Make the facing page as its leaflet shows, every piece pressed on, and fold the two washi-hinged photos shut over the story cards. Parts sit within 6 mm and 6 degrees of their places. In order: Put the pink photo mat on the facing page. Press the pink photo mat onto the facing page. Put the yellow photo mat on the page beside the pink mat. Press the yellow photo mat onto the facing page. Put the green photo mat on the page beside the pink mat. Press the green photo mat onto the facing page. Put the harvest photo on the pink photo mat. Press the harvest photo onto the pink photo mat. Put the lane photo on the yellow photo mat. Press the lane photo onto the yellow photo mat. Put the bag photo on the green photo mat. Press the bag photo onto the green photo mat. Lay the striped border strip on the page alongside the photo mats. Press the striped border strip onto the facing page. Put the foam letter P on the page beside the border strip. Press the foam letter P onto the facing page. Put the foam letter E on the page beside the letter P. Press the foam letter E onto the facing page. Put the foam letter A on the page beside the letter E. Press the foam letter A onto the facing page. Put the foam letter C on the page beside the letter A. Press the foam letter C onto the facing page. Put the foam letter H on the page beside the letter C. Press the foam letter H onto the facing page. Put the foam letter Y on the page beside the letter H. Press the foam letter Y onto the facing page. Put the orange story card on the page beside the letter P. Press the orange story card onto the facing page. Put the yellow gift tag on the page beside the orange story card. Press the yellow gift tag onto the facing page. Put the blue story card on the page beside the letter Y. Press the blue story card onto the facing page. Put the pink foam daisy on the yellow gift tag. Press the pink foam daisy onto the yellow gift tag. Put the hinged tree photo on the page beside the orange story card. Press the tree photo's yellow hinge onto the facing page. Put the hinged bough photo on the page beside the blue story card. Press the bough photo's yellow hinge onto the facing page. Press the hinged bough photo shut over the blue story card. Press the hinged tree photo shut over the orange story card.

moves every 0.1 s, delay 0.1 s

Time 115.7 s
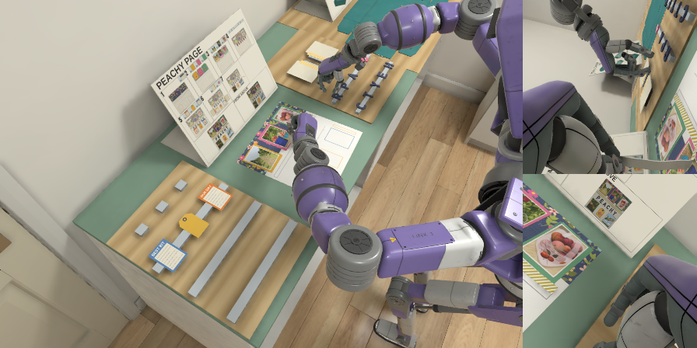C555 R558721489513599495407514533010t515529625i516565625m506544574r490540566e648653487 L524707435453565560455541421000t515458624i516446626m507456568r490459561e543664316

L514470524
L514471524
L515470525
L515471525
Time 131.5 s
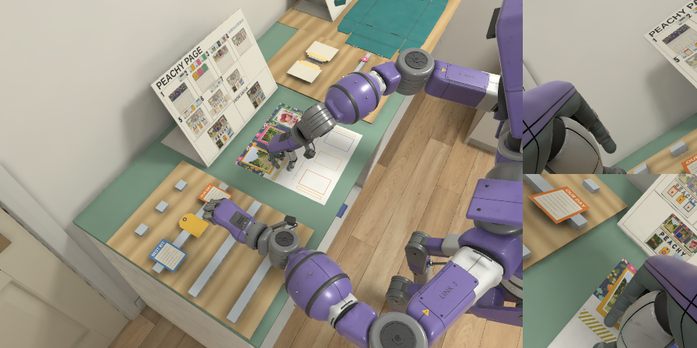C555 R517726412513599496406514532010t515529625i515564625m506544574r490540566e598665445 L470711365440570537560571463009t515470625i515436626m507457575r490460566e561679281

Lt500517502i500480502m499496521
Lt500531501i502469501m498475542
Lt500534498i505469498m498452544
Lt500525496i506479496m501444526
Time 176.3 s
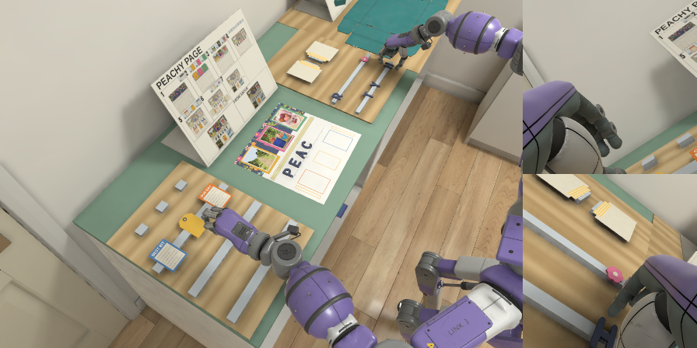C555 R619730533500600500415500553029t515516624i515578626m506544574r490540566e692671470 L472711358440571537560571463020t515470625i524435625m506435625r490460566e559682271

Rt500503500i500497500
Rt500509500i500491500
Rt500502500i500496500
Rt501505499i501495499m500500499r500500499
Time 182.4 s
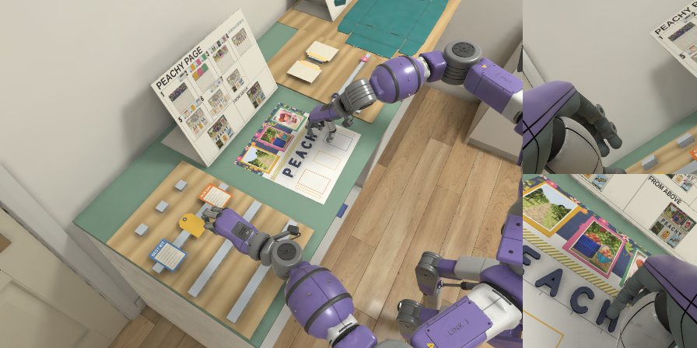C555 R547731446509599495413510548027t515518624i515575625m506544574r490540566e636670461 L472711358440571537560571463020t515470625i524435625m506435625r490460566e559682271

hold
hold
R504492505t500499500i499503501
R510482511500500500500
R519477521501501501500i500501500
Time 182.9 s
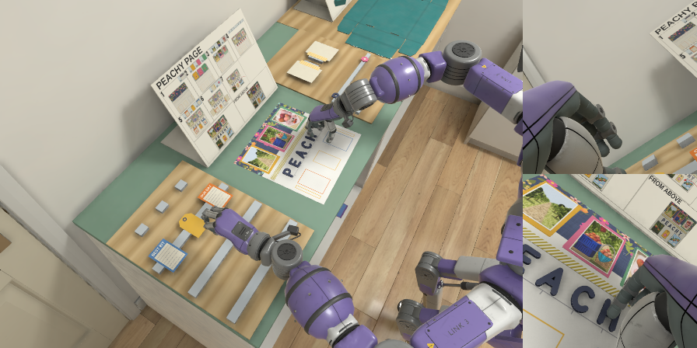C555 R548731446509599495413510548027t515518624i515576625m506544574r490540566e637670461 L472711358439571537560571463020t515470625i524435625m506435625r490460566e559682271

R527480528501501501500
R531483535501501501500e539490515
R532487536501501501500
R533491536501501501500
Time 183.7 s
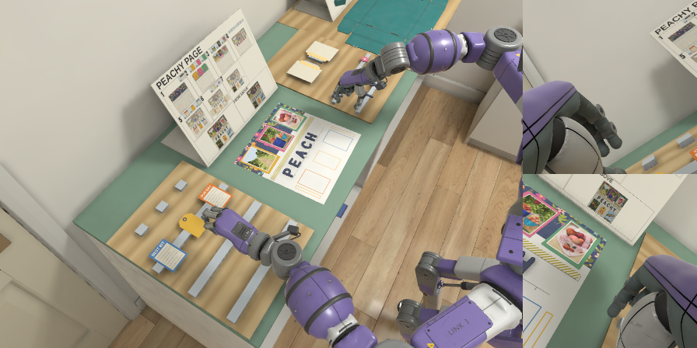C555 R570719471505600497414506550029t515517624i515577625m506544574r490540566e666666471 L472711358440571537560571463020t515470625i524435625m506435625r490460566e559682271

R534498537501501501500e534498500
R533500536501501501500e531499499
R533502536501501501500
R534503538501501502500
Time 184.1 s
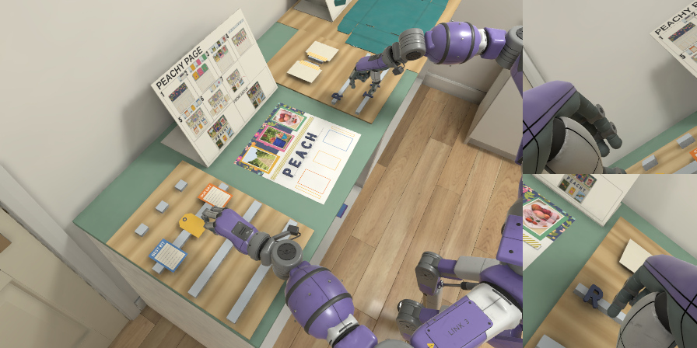C555 R586718489502600498414503551029t515517624i515577625m506544574r490540566e681666471 L472711358439570537560571463020t515470625i524435625m506435625r490460566e559682271

R533504536501501502500
R527508529
R520509521500501501500
R511506513
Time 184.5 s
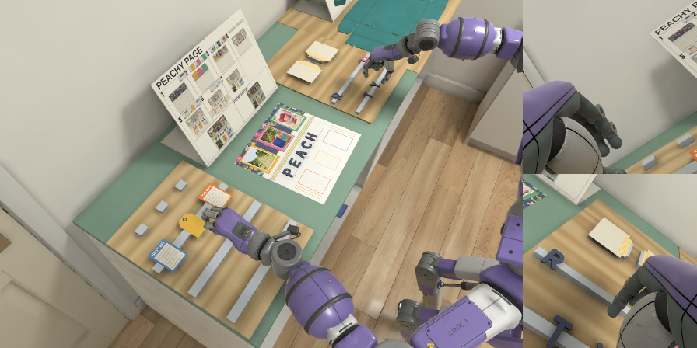C555 R599720504500600499415500552029t515517624i515577625m506544574r490540566e692668470 L472711358439571537560571463020t515470625i524435625m506435625r490460566e559682271

hold
hold
hold
hold
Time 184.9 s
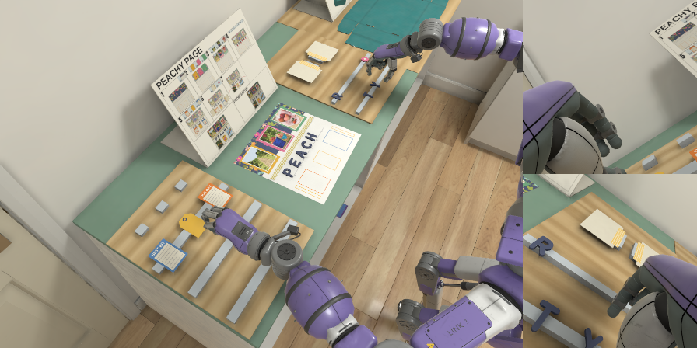C555 R602722507499600499415500553029t515517624i515577625m506544574r490540566e693668469 L472711358440571537560571463020t515470625i524435625m506435625r490460566e559683271

R501508498501500499500
R502516497
R502519498
R501516500
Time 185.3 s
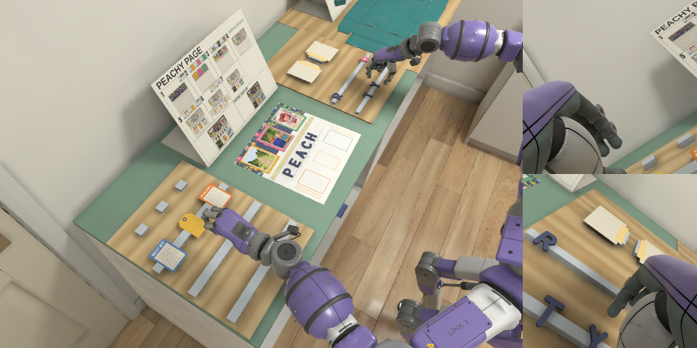C555 R602725506500600500415500553029t515517624i515577625m506544574r490540566e693669469 L472711358440571537560571463020t515470625i524435625m506435625r490460566e559683271

R500511500
R500507500
hold
R500501500
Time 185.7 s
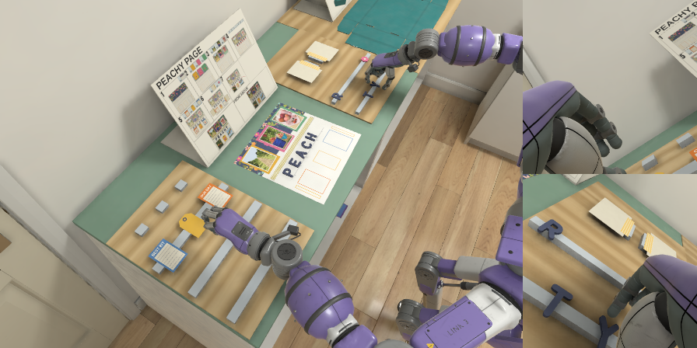C555 R603730506500600500415500553029t515517624i515577625m506544574r490540566e693670469 L472711358440571537560571463020t515470625i524435625m506435625r490460566e559683271

Rt500503500i500497500
Rt500506500i500491500
Ri500493500
Rt500505500i500494500
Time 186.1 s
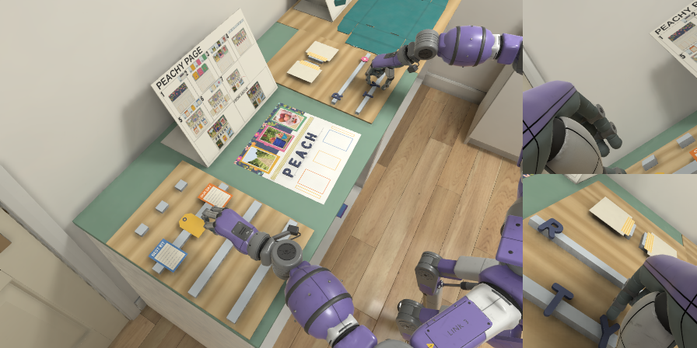C555 R603730506500600500415500553022t515521625i515572626m506544574r490540566e693670469 L472711358440571537560571463020t515470625i524435625m506435625r490460566e559683271

Rt500504500i500499500
Rt500504500
Rt501503499i501494499m500500499
Ri501493499m500500497r500501498
R500499500t500503499i500491498r500500497
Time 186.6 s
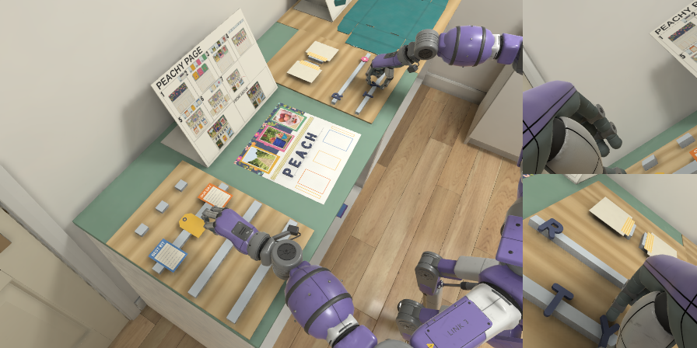C555 R603730506500600500415500553018t515525625i515572626m506544574r490540566e693670469 L472711358440571537560571463020t515470625i524435625m506435625r490460566e559683271

R500496500t500504499i500493499m500500497r500500497
R499492499i500495499m500500497r500500497
R493488494
R485484487r500501499
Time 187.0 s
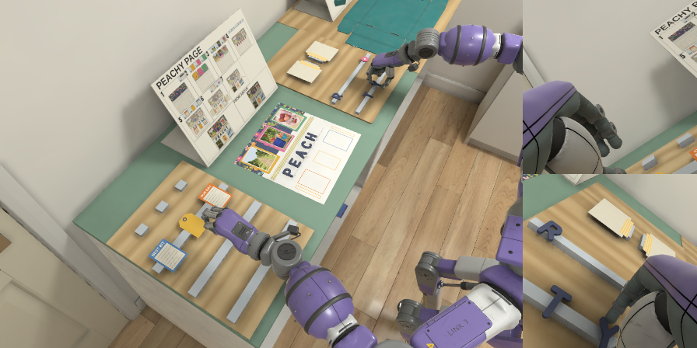C555 R603729506500600500415500553018t515523624i515569625m506544570r490540562e693670469 L472711358440571537560571463020t515470625i524435625m506435625r490460566e559683271

R474483478500499500500e485494503
R465486471e477494504
R461492467500499500500e471496504
R461495466500499500500e469497503
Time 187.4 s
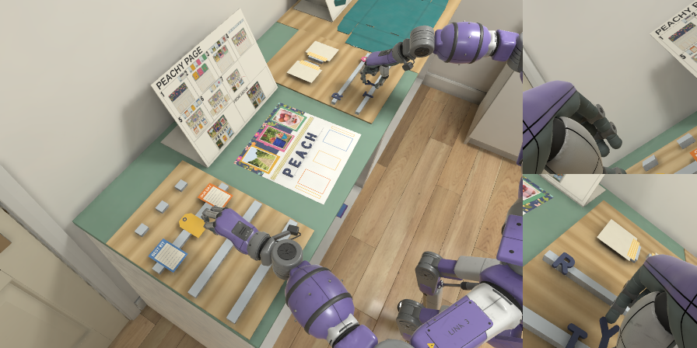C555 R593722498500600500415500552018t515523624i515569625m506544569r490541561e687668471 L472711358439570537560571463020t515470625i524435625m506435625r490460566e559682271

R461497467500498500500e467497502
R461499466e463498501
R461500467e462498499
R461500466500499500500
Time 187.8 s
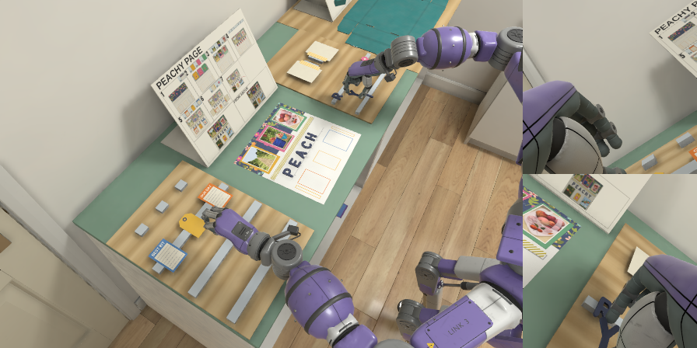C555 R576721483500600500414500551018t515523624i515569625m506544569r490541561e672667471 L472711358440571537560571463020t515470625i524435625m506435625r490460566e559683271

R460501466
R461505466500499500500
R460507466500498500500
R463509469
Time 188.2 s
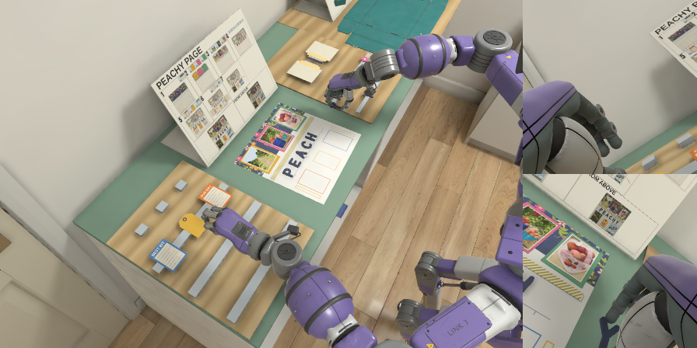C555 R559722469500600500413500550018t515523624i515569625m506544569r490541561e655667469 L472711358439571537560571463020t515470625i524435625m506435625r490460566e559683271

R471511475e470503488
R483512484
R492507493
hold
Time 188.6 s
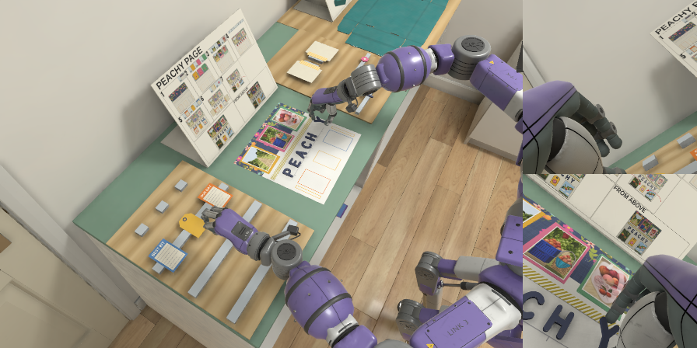C555 R547726458501600500413500548018t515523624i515569625m506544569r490541561e642669464 L472711358439570537560571463020t515470625i524435625m506435625r490460566e559682271

hold
hold
R499507501
R497514501500501500500
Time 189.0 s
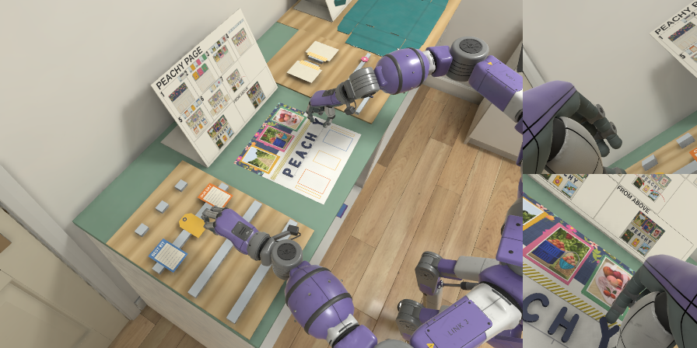C555 R547727458500600500413500548018t515523624i515569625m506544569r490541561e641669464 L472711358440571537560571463020t515470625i524435625m506435625r490460566e559682271

R497515500
R499510500
R501507500
Rt500504500i501497500
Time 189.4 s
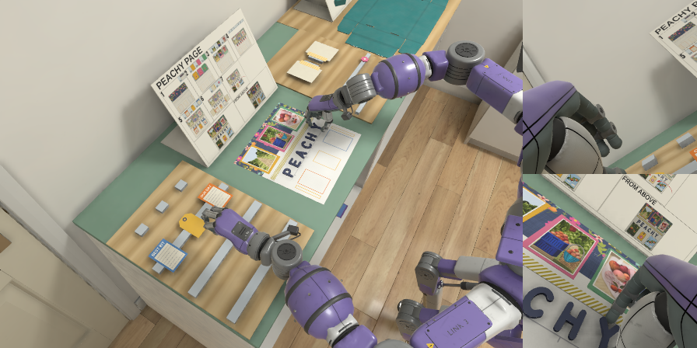C555 R546732458501600500413500549018t515523624i515569625m506544569r490541561e640672463 L472711358440571537560571463020t515470625i524435625m506435625r490460566e559682271

R500501500t500501500i500499500
Rt500499500i500501500
hold
Rt500498500i500502500
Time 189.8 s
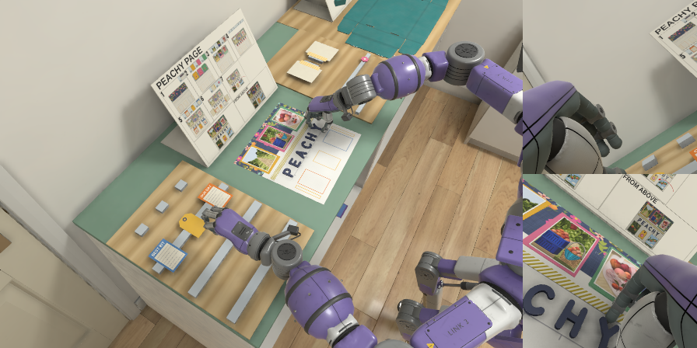C555 R546733458500600500413500549020t515522624i515571626m506544569r490541561e640673463 L472711358439571537560571463020t515470625i524435625m506435625r490460566e559682271

Rt500497500i500502500
Rt500496500i500504500
Ri500504500m500500503r500499502
Rm500500504r500499504
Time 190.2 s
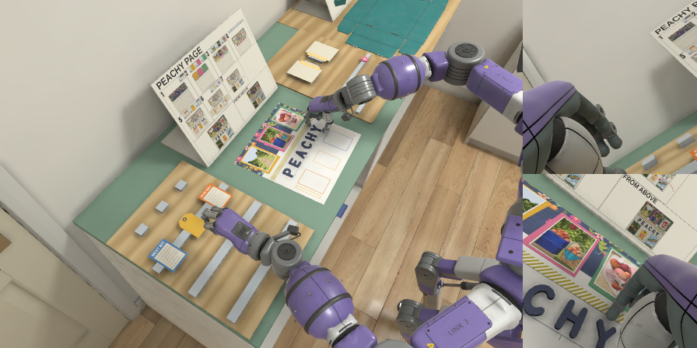C555 R546733458500600500413500549024t515519624i515573626m506544569r490541561e640673463 L472711358439571537560571463020t515470625i524435625m506435625r490460566e559682271

Rm500500504
Rr500500503
R500495500m500500502
R502490499499500499500m500500501
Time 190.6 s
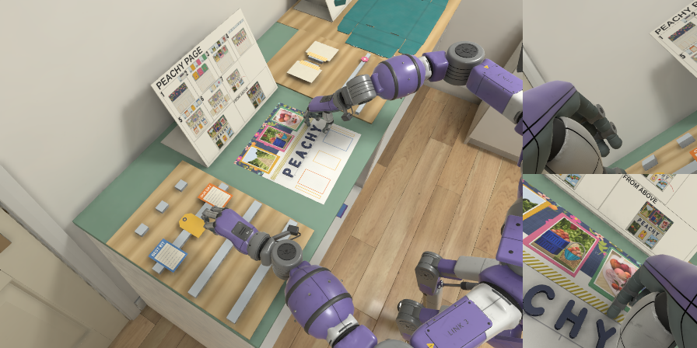C555 R546733458500600500413500549027t515518624i515576626m506543573r490540565e640673463 L472711358440571537560571463020t515470625i524435625m506435625r490460566e559682271

R511490495497499495500
R520495490495498492500
R516502492496498494500
R507506497498499497500
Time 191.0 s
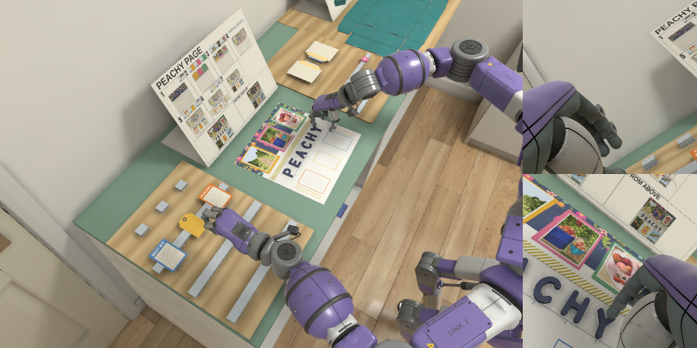C555 R552729455508600496412509548027t515518624i515576626m506543574r490540566e642671464 L472711358440571537560571463020t515470625i524435625m506435625r490460566e559682271

R501507500
R499506500e498499499
hold
hold
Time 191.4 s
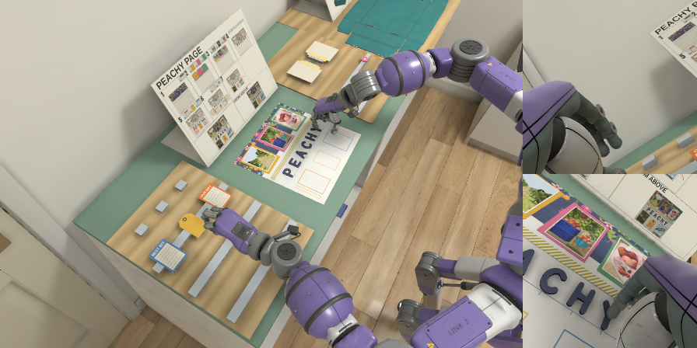C555 R552731455509600495412510547027t515518624i515575626m506543574r490540566e642671464 L472711358439571537560571463020t515470625i524435625m506435625r490460566e559682271

hold
Ri500501500
R501502499t500503500i500497500 L501500502
R502498498499497503500t500509500i500491500 L504496511500501500500
R503494497498493506500t500502500i500496500 L509493523500502500500
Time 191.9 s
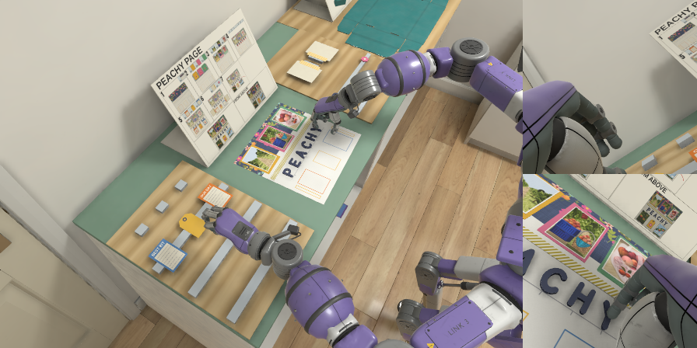C555 R552731455508600495412510547026t515518624i515575625m506543574r490540566e642671464 L472711358439571537560571463020t515470625i524435625m506435625r490460566e559682271

R505489495498489509500t501505499i501495499m500500498r500500498 L515496536500504500500
R507488491498487511500t501505499i501495499m500500497r500500497 L519501545500504500500
R508488488497486512500t500504500i500495500m500500501r500500501 L521506549500504500500e489508528
R508490487497485512500r500500502 L521509549500504500500e490508529
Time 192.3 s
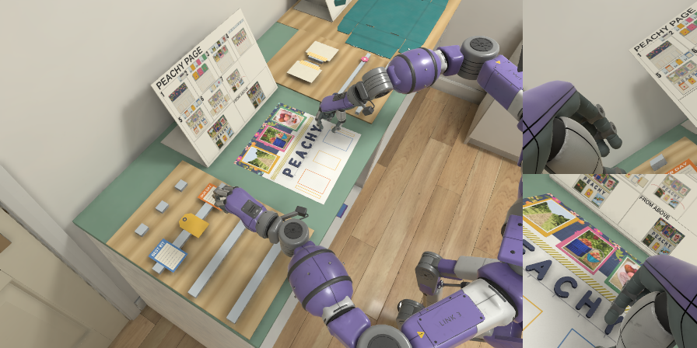C555 R554727452495600493405498532014t516526624i516566625m506543572r490540564e651671467 L479710375442571540558571460020t515470625i524435625m506435625r490460566e556684278

R508491486497485512500t499502501 L521511550500505500500e491511532
R508493486497486512500t500502500i500498500 L519513547500505500500e493513532
R509493486497486513500t500504499i500496499m500500497r500500498 L516514539500504500500e496512528
R509494485497486513500t500502500i500499500m499500500r499500500 L512514528500503500500
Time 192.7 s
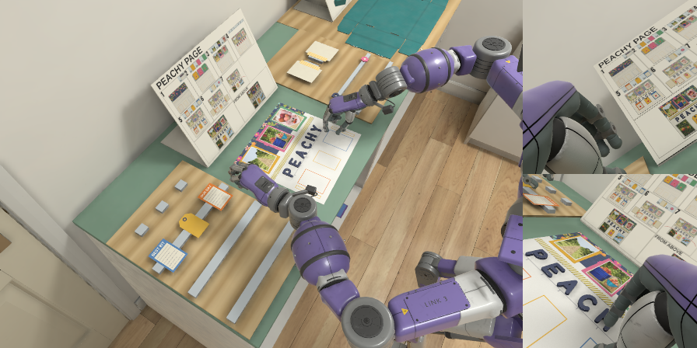C555 R557723445480597486402481511010t515528624i515564625m506543574r490540566e661673470 L487715396444571544555571456020t515470625i524435625m506435625r490460566e552688291

R509496485497485512500i500501500m500500501 L507509515
R509499485497485511500t500499501r500500501 L502504505
R507502488498488510500 L500500500
R505503492498491508500
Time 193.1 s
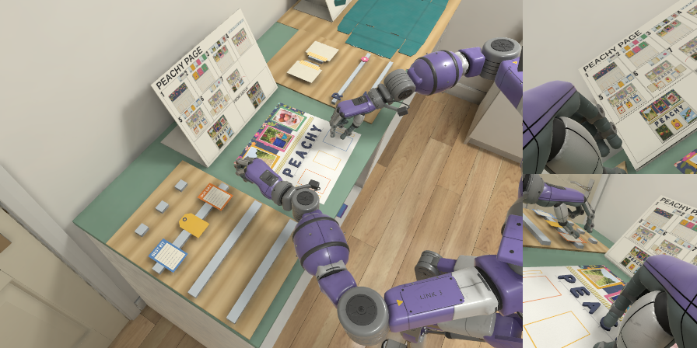C555 R560722439467592477407465492009t515529625i516564625m506543574r490540566e669675471 L490718401445571545555571455020t515470625i524435625m506435625r490460566e551692297

R502503496499495505500
hold
hold
hold
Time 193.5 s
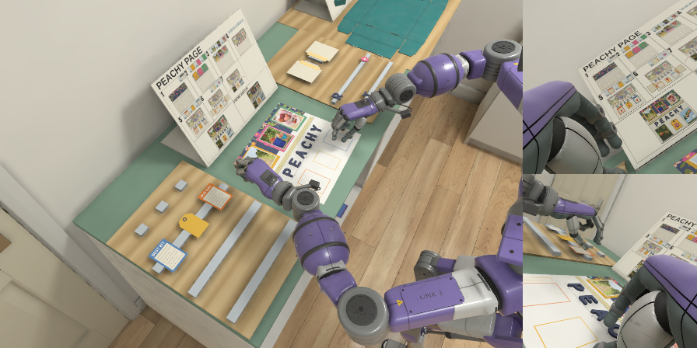C555 R561722437463589474410459486010t515529625i516564625m506543574r490540566e671676471 L490718401445571545555571455020t515470625i524435625m506435625r490460566e551692297

B502499505
B507495519
B513491537
R499501501 B516489547
B516490545
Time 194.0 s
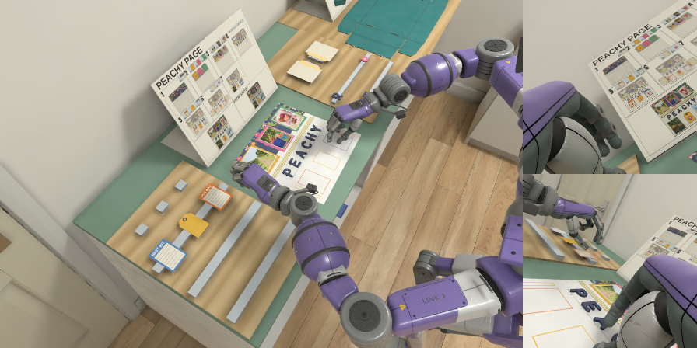C555 R555722434465589472411459482010t515529625i516564625m506543574r490540566e663676474 L486718395443571542557571458020t515470625i524435625m506435625r490460566e552692294

B511493529
R501499499500500500500
hold
L501499499
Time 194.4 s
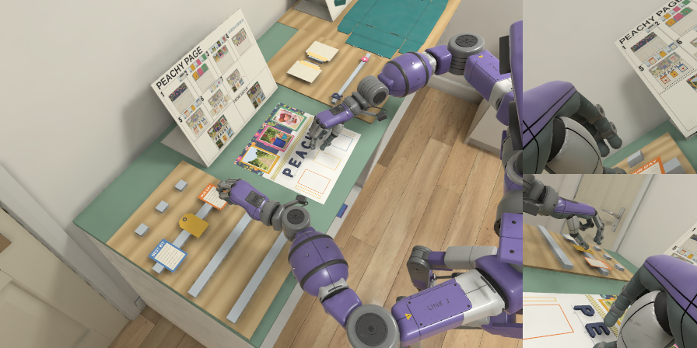C555 R544723429468589469413459473010t515529625i516564625m506543575r490540566e648676478 L478718383440571537561571463020t515470625i524435625m506435625r490460566e555692289

hold
hold
hold
hold
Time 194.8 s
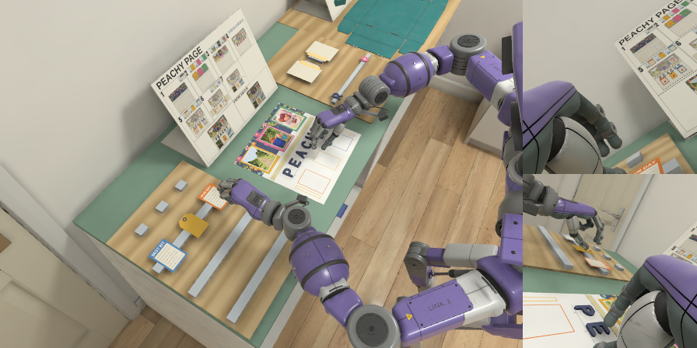C555 R545723429468589469413459474010t515529625i516564625m506543575r490540566e649676478 L479718383440571537560571463020t515470625i524435625m506435625r490460566e555692289

R501500500 L500488500
R501500500 L501480500
L501493500
L502514501
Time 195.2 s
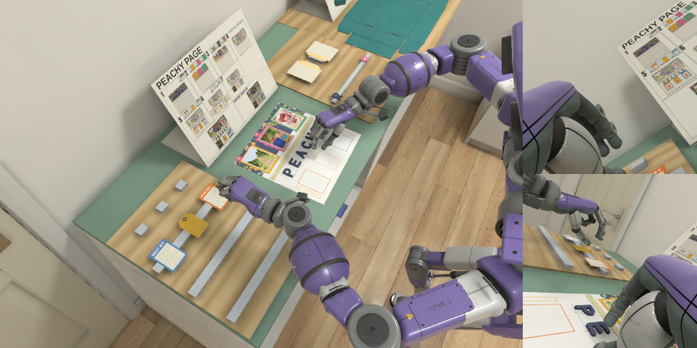C555 R545722429467589469413459474010t515529625i516564625m506543575r490540566e649676478 L479714383439571537560571463020t515470625i524435625m506435625r490460566e554689288

R500500500 L501517501
hold
hold
L500500500
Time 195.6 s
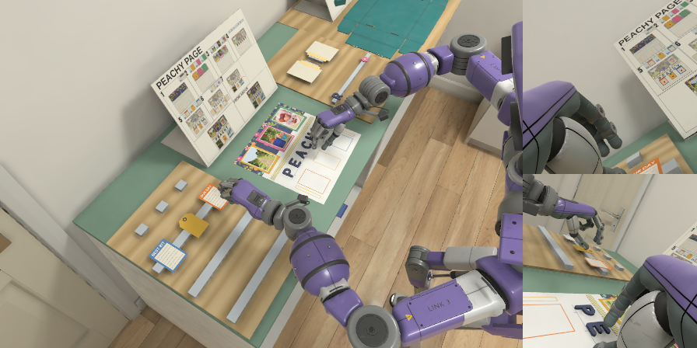C555 R545722429468589469413459474010t515529625i516564625m506543575r490540566e649676478 L480718384440571537560571463020t515470625i524435625m506435625r490460566e555692289

L499502500
L497512500504500498500
L496522499509500496500e505516503
L496524499510500495500
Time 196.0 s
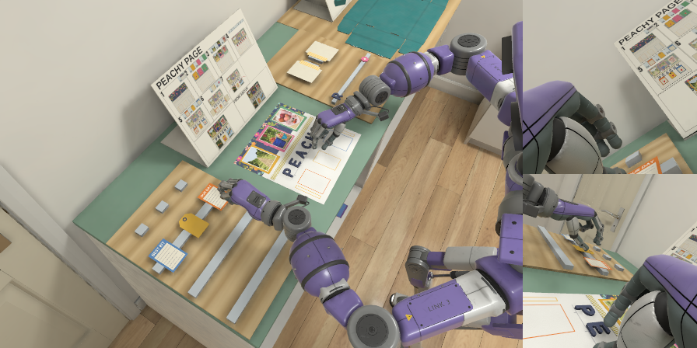C555 R545722429467589469413459474010t515529625i516564625m506543575r490540566e649676478 L479718384440571537561571464020t515470625i524435625m506435625r490460566e556694289

L496520499508500496500
L497514500505499498500
L498508501
L498504502
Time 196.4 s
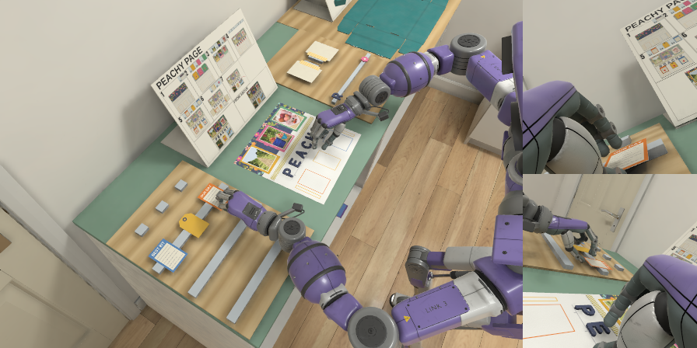C555 R545722429468589469413459474010t515529625i516564625m506543575r490540566e649676478 L478728384444569546565571473020t515470625i524435625m506435625r490460566e558700291

L496501501
L496500502
L495499503
L495499504498500501500
